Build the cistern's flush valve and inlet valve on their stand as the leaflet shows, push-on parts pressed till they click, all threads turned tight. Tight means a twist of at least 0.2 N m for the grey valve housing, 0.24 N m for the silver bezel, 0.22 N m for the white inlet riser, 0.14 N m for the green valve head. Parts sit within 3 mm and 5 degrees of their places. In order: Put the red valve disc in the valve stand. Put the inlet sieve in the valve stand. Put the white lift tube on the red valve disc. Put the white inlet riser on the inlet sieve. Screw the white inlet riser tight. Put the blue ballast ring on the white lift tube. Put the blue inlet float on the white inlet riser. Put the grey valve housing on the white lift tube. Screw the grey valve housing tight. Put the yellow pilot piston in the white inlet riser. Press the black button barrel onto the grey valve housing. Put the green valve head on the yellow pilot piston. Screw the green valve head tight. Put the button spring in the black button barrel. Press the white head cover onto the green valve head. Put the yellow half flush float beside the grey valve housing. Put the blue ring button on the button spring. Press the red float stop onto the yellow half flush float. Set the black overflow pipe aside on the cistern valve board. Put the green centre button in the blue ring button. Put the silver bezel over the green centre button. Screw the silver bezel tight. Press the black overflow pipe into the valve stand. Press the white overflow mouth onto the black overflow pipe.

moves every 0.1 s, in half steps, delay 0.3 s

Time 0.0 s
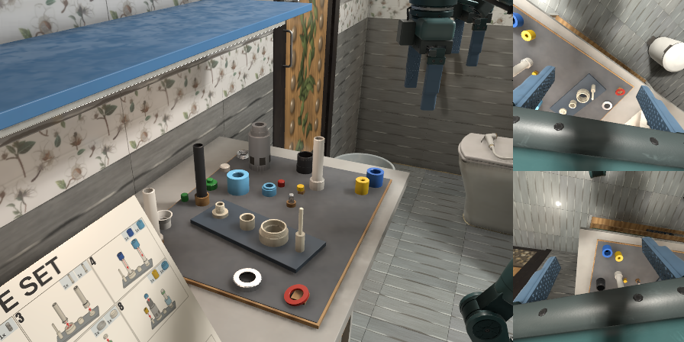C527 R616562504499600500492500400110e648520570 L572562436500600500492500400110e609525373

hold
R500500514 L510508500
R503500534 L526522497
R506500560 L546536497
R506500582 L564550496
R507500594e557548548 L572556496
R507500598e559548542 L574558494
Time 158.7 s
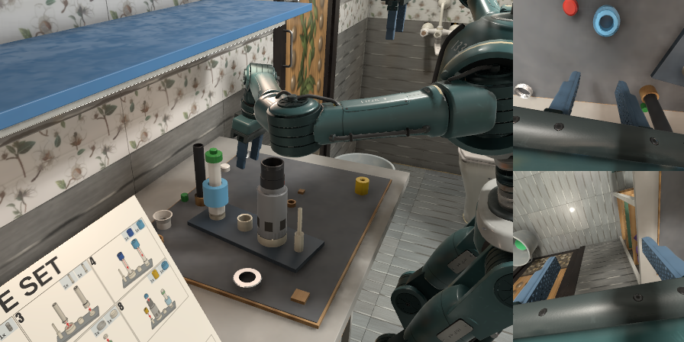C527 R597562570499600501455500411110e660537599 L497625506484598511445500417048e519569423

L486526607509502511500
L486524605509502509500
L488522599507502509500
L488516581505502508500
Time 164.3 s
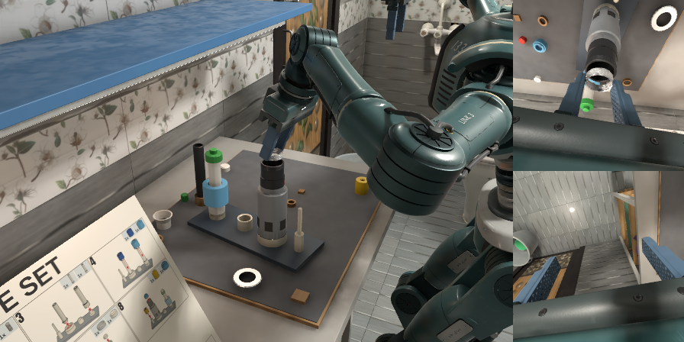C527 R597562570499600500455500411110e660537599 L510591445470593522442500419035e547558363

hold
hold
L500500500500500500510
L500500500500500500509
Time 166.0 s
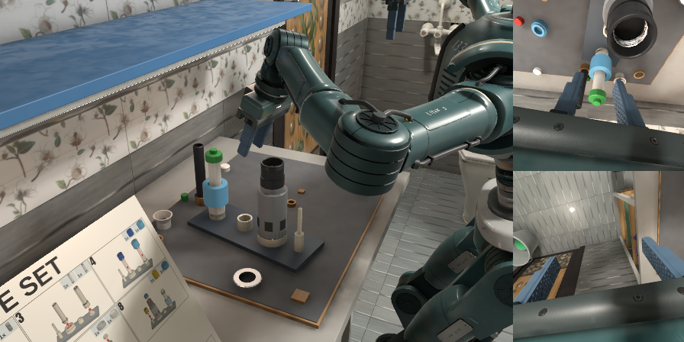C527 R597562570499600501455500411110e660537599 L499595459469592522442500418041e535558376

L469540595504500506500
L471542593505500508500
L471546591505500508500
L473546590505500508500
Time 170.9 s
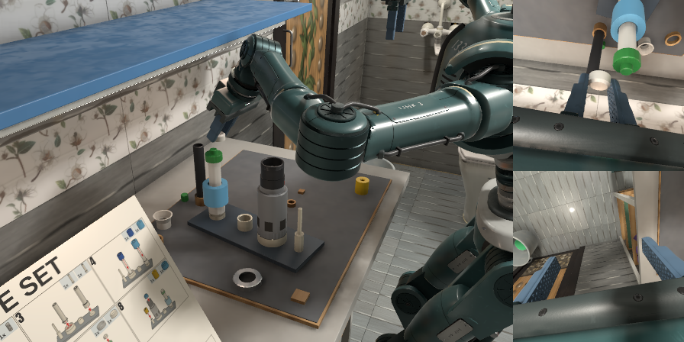C527 R597562570499600500455500411110e660537599 L482594473457584532442501419027e529560385

hold
hold
hold
L498508500
L498518502
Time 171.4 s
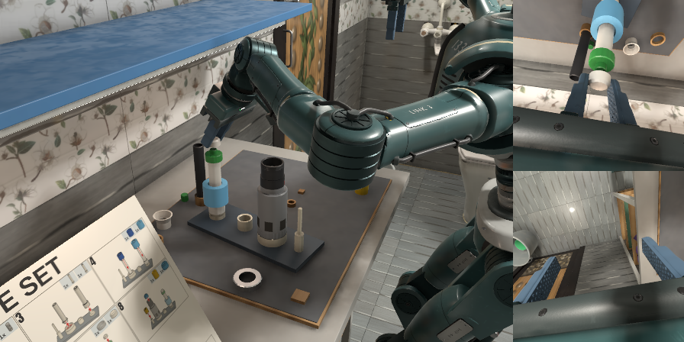C527 R597562570499600500455500411110e660537599 L480594467457584532442501419027e531560381

L500524502
L500522502
L500522498
L500522498
L500528498
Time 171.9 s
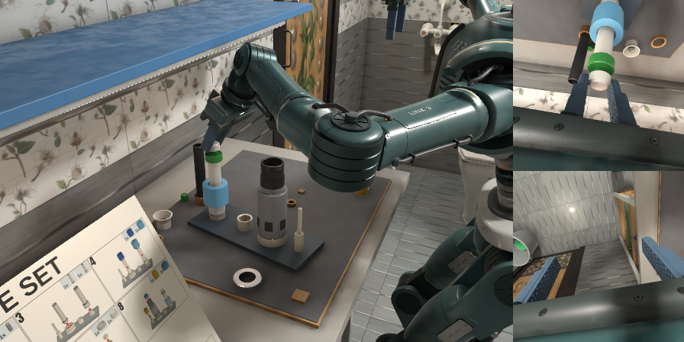C527 R597562570499600500455500411110e660537599 L480597467457584532442501419027e531561381

L500534498
L500534498
hold
hold
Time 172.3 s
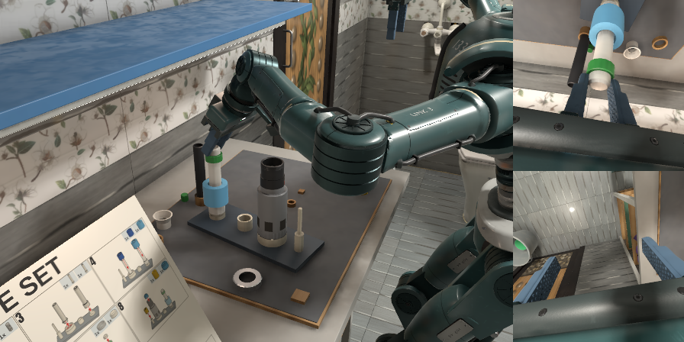C527 R598562570499600500455500411110e660537599 L480599467455583533442501419027e532562380

L500526498
L500518498
L500510500
L500502500496498496510
hold
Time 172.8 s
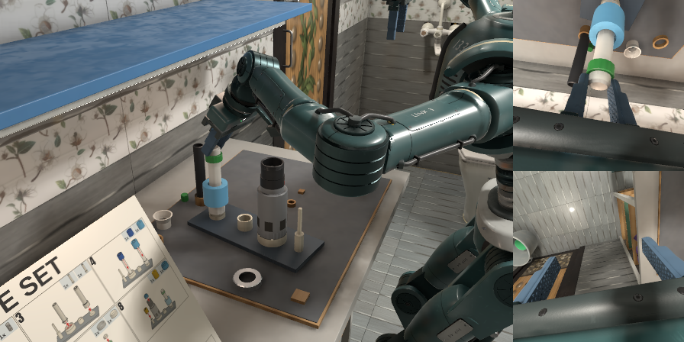C527 R598562570499600500455500411110e660537599 L480599467455583533442501419027e532562380

L500500500
hold
L502498498
L517498487
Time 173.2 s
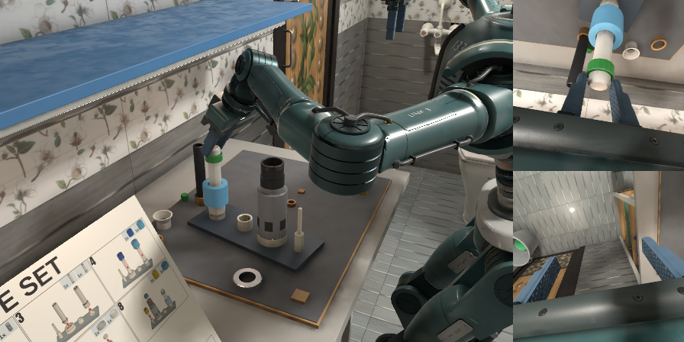C527 R597562570499600500455500411110e660537599 L480599467456584531443500418035e531562380

L534496475
L544496470500498500500
L548498476500492498508
L559510491498476494500e502492496
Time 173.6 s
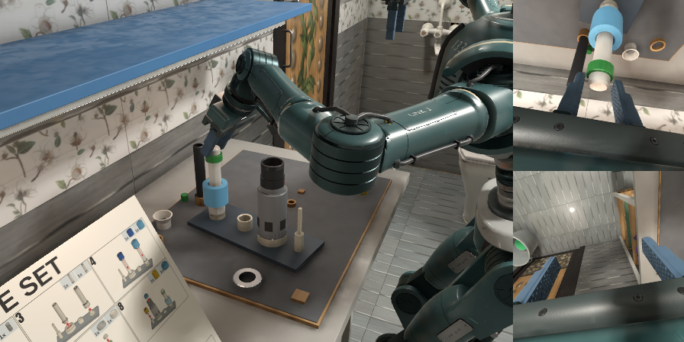C527 R597562571499600500455500411110e660537599 L481599466456584531442500418037e532562379

L571522508495460492500
L582530522493440489500
L591536529493422485500
L593538533497410482500
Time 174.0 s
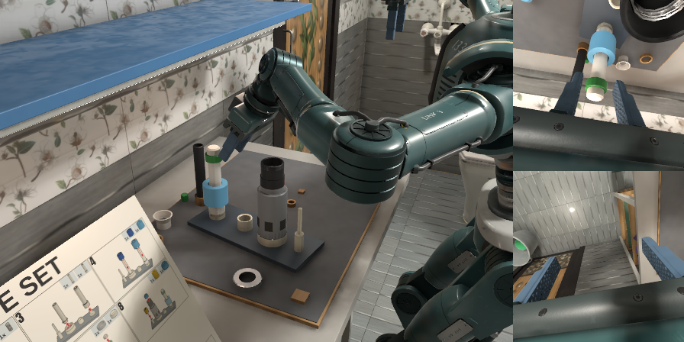C527 R597562570499600500455500411110e660537599 L492599462455585527449501414044e536561375

Re498500500 L593540535500404480500e451494616
Re500500500 L589538533504402480500e464462607
L587534535507402481500e477450594
L585534537513402483500e488476577
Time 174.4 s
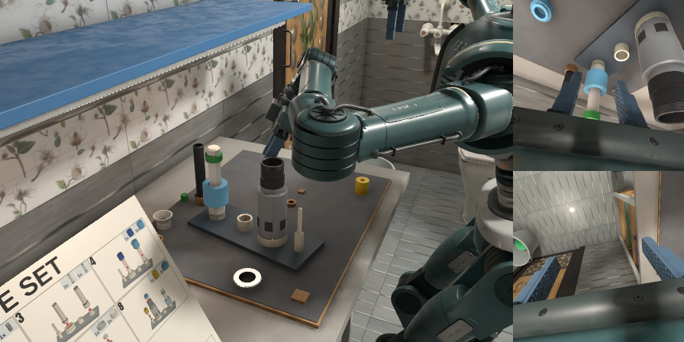C527 R597562570499600500455500411110e660537599 L510606467458591500499500400045e525563393

L585534539515402485500e491508559
L586536541519402486500e494532547
L586538547521404490500e497536538
L588542551522404494500
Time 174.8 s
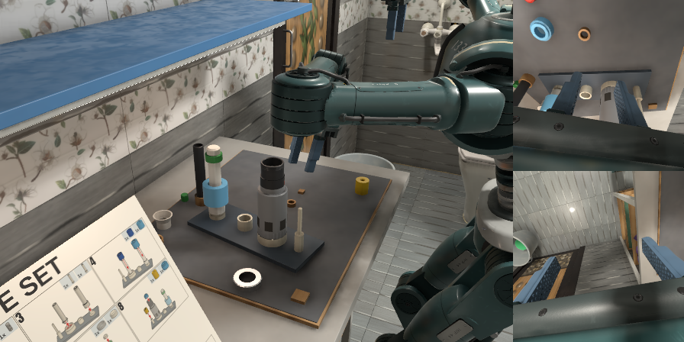C527 R597562571499600500455500411110e660538599 L529614475478596481565500424045e519556413

L589538555522406498500
L586538553520416500500
L580536552516428503500
L565530541512448503500
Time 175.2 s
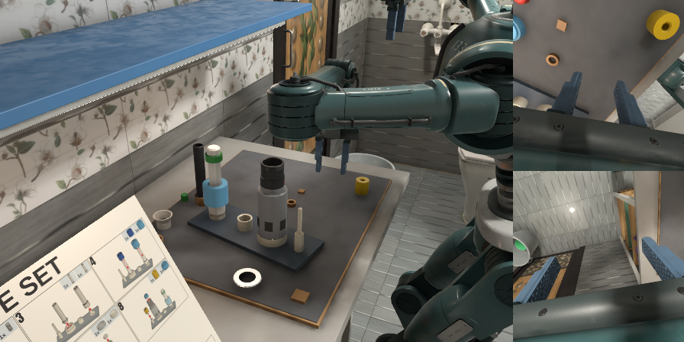C527 R597562570499600500455500411110e660537599 L548622484498599487599500484045e519563423

L544522529508468501500
L521510514504484502500
L506504506
hold
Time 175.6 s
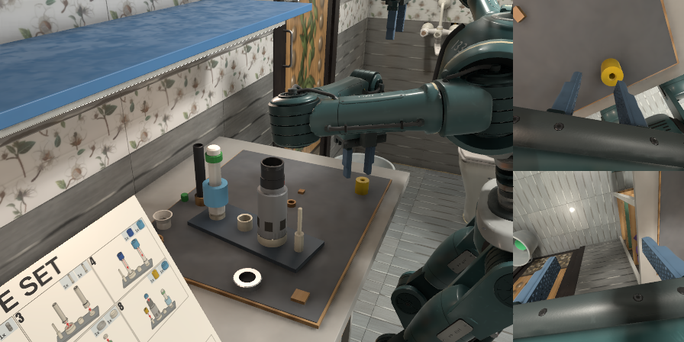C527 R597562570499600500455500411110e660537599 L565629495501600499594500535045e520571434

hold
L500510498
L500520496
L500522496
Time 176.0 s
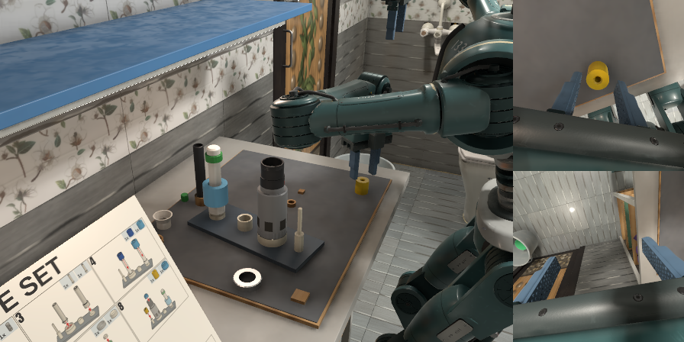C527 R597562570499600500455500411110e660537599 L568631497500600501591500542045e521572437

L498518500
L500512502
hold
hold
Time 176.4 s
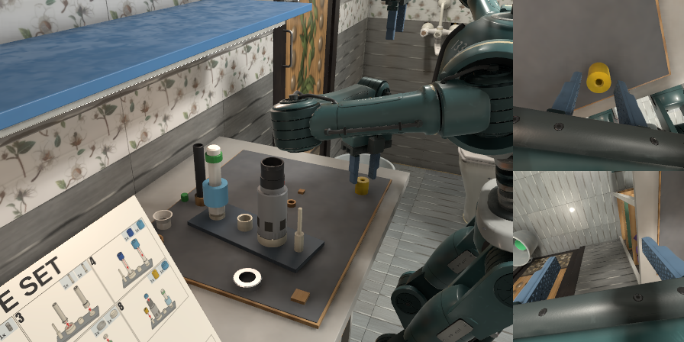C527 R597562570499600500455500411110e660537599 L568634496500600500591500542045e521574437

L500500498500500500484
hold
hold
hold
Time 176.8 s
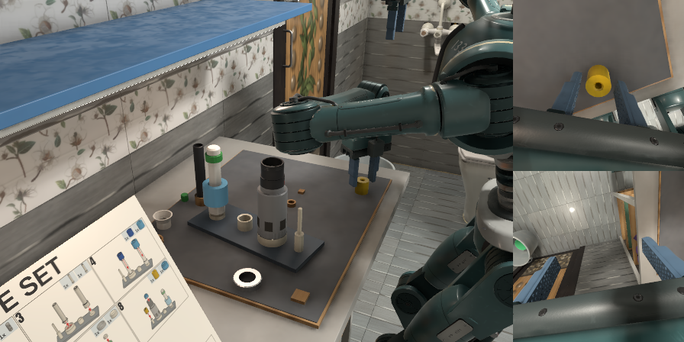C527 R597562570499600500455500411110e660537599 L568636497500600501591500542045e521575437

hold
hold
L498480500500500500496
L496458496
L486446481
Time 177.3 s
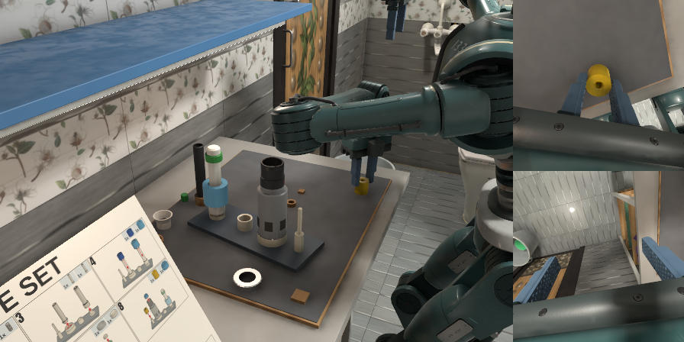C527 R597562570499600500455500411110e660537599 L568636496500600501591500542031e521575437

L475444462
L461446443
L450452430
L446458420
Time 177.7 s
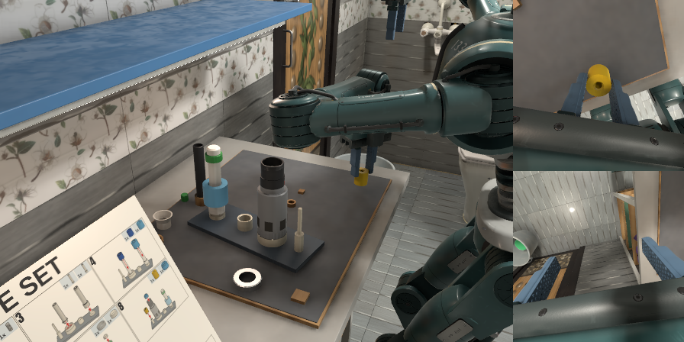C527 R597562571499600500455500411110e660537599 L565627494500600501591500542031e520571435

L443464418
L441468416e525474382
L441472416e535478385
L441474414e545484386
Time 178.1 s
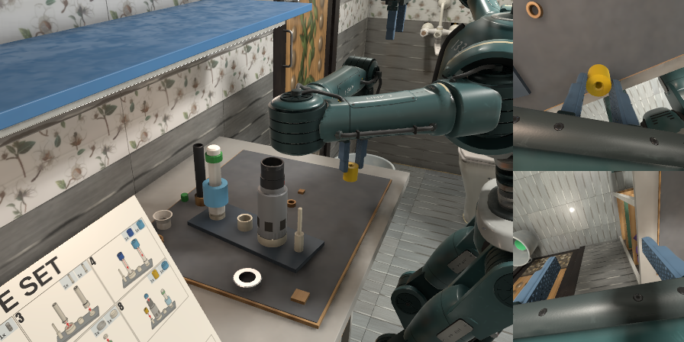C527 R597562570499600500455500411110e660537599 L555617479500600501591499542031e519565415

L439478415e552490394
L439480415e562492399
L439482415
L441484416
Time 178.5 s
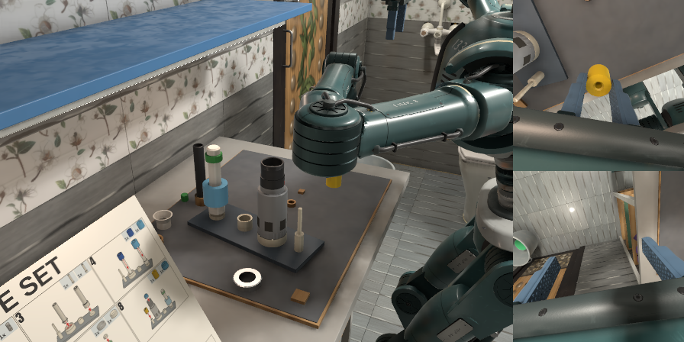C527 R597562570499600500455500411110e660537599 L542611461500600501591500542031e527560389

L446486422
L457490437
L468496454
L484500475
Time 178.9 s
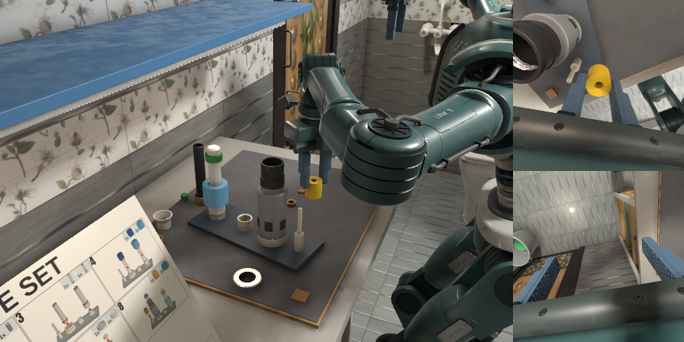C527 R597562570499600500455500411110e660537599 L529607443500600501591500542031e540559370

hold
hold
L500500502
hold
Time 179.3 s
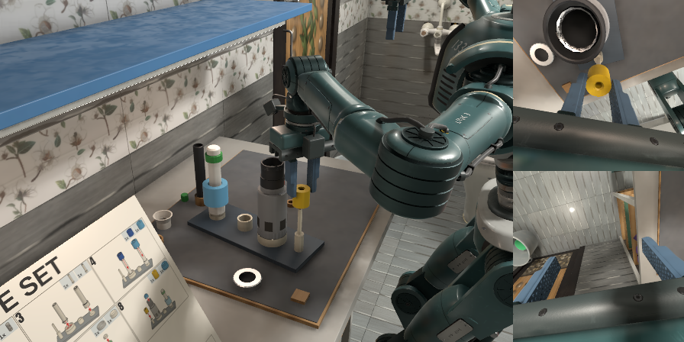C527 R597562570499600500455500411110e660537599 L524606434500600501591500542031e547559363

hold
L498510502
L498520502
L498530502
L500538502
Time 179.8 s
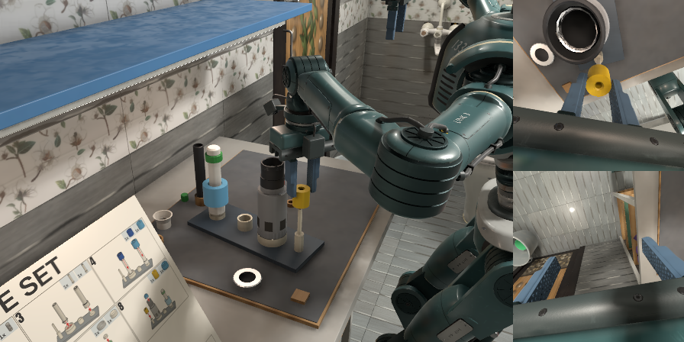C527 R597562570499600500455500411110e660537599 L524606435500600500591500542031e547559363

L500552500
L500560500
L500550500
L500532500
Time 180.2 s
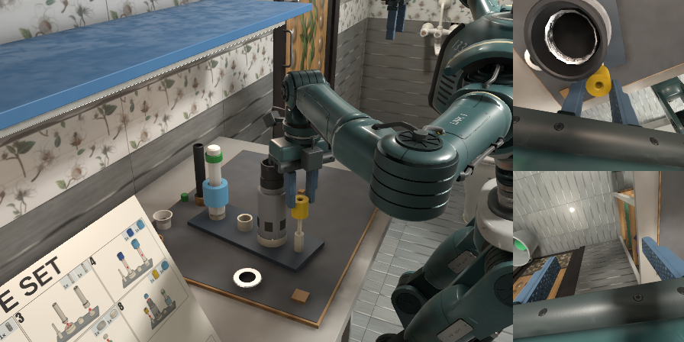C527 R597562570499600500455500411110e660537599 L523612435500600500591500542031e547560363

L500514500
L500504500
hold
hold
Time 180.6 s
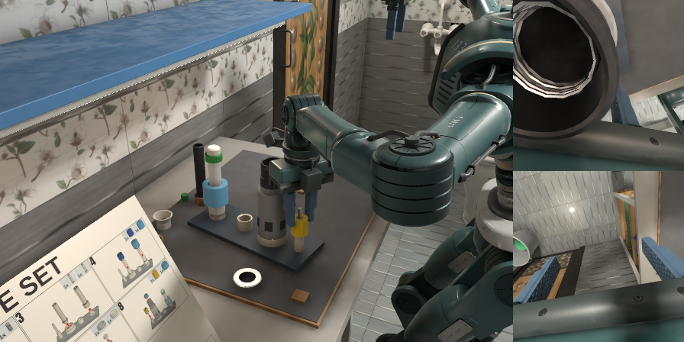C527 R597562570499600500455500411110e660537599 L523623435500600500591500542031e547562363

L500500500500500500510
L500500500500500500509
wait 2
L500488500
L500464500
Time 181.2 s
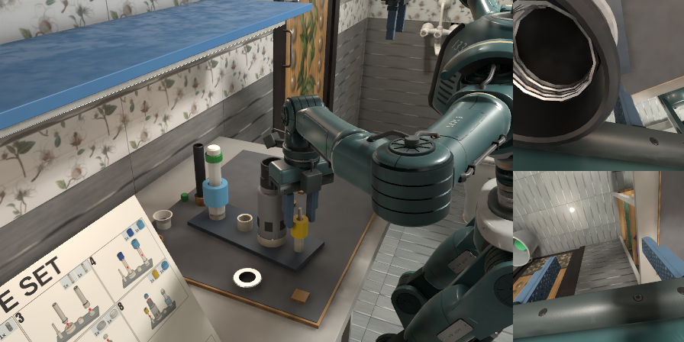C527 R597562570499600500455500411110e660537599 L523623435500600500591500542041e547562363

L500436500500496500500
L500410502500490500500
L501400508500482500509
L499400518500476500500e478476522
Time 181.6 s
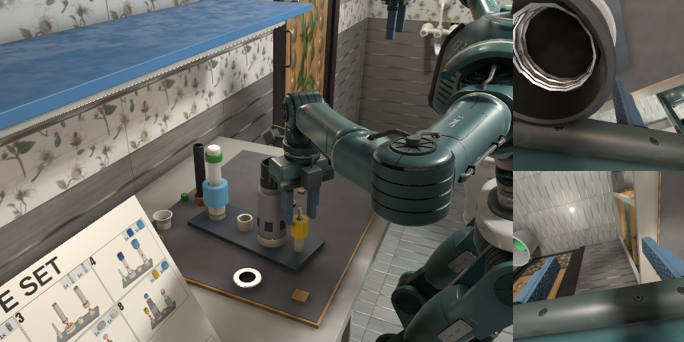C527 R597562570499600500455500411110e660537599 L523620435500600500591500542040e547562363

L496412530500470498500e465472535
L495432544500470498500
L491458559500468500500
L486480573500466500500
